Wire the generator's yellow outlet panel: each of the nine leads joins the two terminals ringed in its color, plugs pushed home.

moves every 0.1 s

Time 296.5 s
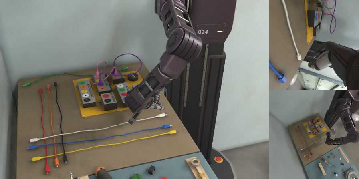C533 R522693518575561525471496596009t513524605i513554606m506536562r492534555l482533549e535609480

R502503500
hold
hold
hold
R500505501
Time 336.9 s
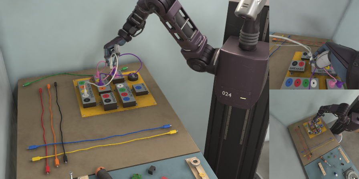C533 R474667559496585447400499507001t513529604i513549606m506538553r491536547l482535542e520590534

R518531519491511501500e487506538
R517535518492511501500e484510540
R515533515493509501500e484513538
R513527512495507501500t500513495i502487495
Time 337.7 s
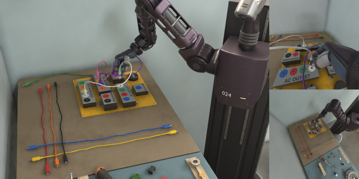C533 R481683567484577438403500525001t512530604i514549606m506538553r491536547l482535542e512597554

R501499499500500500500
hold
hold
R500500500
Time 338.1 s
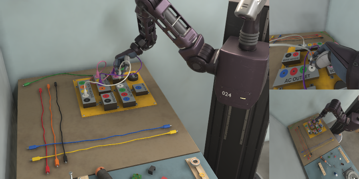C533 R481683567484577438403500525001t512530604i514549606m506538553r491536547l482535542e512597554

hold
hold
R501503499500500499500
R501508499
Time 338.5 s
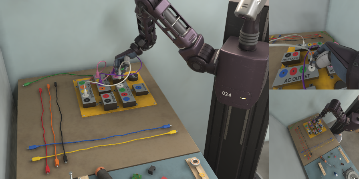C533 R481684567485577438403500525001t512530604i514549606m506538553r491536547l482535542e512597554

R500514499499500498500
R500518499499500497500
R500516499
R501511499
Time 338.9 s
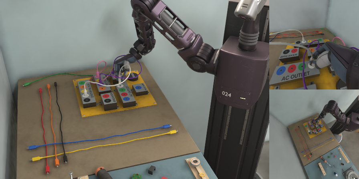C533 R481690567487577437403503525001t512530604i514549606m506538553r491536547l482535542e508601557

R501508499
R501506499t502511496
R501505499
R501505499t501514495i502486494
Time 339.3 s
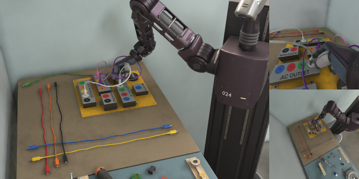C533 R481692567487577437403503525001t514530604i514549606m506538553r491536547l482535542e507602558

Rt501516494i503483493
Rt500519493i503481492
Rt500521491i502479490
Rt500524490i501477489
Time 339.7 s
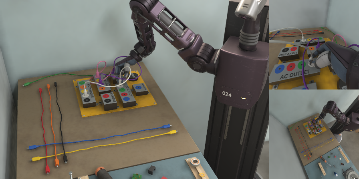C533 R481693567487577437403503525001t514530604i516548605m506538553r491536547l482535542e507603559

Rt501525489i502476488
hold
R501500498
R502499498
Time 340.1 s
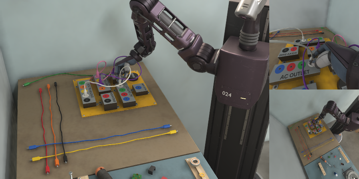C533 R481692567487577437403503525000t513530604i514548605m506538553r491536547l482535542e507603559

R503498498
R503498498
hold
R502500499t503518492i503482492
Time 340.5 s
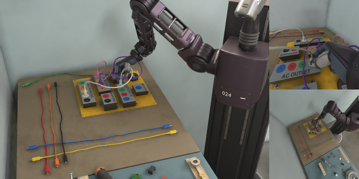C533 R482692566487577437403503525000t512530604i514548605m506538553r491536547l482535542e507602558

Rt503511496i501489496
Rt503513496i502488496
R501500499t503516494i503486494
Rt503520493i503482493
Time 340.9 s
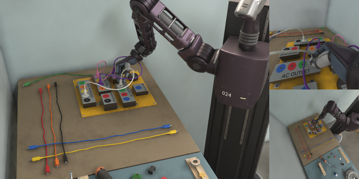C533 R482692566487577437403503525001t512530604i514549605m506538553r491536547l482535542e507602558

R500500499t504527487i505474487
R498500499t503524489i502477489
R497502499t503516494i500484493
R497505499t504518493i502482492
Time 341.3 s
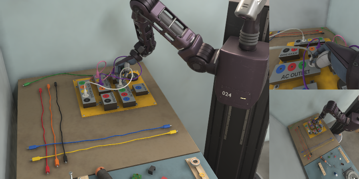C533 R481692566487577437403503524001t513530604i514549606m506538553r491536547l482535542e507602558

R499507500t504522490i504479490
R500507500t502525488i504476488
R501506499t501528486i505473486
R501505498t501530484i506470483
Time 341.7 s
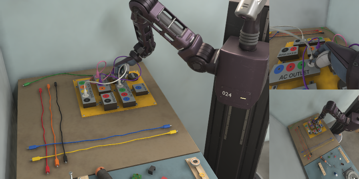C533 R481693567486577437403503525000t516531604i513549605m506538553r491536547l482535542e506603559

Rt501531482i507468480
hold
hold
Rt500530483
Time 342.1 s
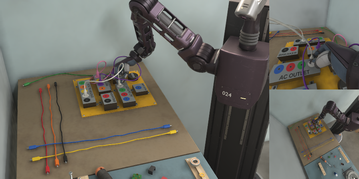C533 R481693567486577437403503525000t516532603i513549606m506538553r491536547l482535542e506603559

R501504498501499499500
R501505499501493499500
R501505499500492499500
R502505498500501499500
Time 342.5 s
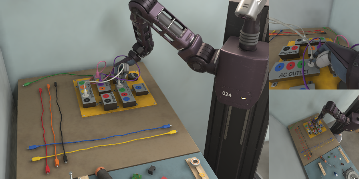C533 R481693567490577436402503518000t516532603i513549605m506538553r491536547l482535542e506604559

R503505497500512499500
R504505497501518499500t498530484i507467480
R504505497500520499500e502497497
R504505498500520499500e502497497
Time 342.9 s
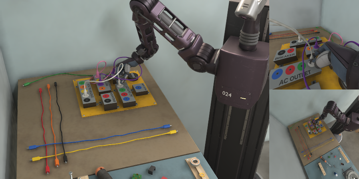C533 R481693567478577440407503537000t516532604i513549606m506538553r491536547l482535542e507602558

R503506498500516499500
R502506498501502499500
R501506498501488499500
R500506499500479499500t502530483
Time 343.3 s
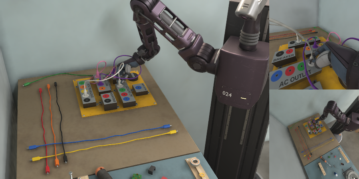C533 R481694567474577441409502542000t516532604i514549605m506538553r491536547l482535542e507602557

R500506499500480499500
R500504499500487499500
hold
hold
